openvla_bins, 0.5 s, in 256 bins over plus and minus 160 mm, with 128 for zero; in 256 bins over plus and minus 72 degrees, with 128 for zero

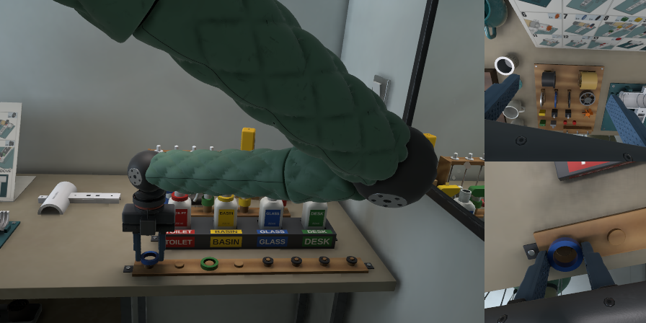R -212 214 938, -7 93 35, 99 3 13, 41. L -976 -171 1057, -6 93 35, 100 9 -5, 110. Base. Camera 1383, 7 -93 -35

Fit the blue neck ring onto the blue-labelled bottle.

195 85 130 128 128 128 72 128 128 128 128 128 128 255 128 128 128
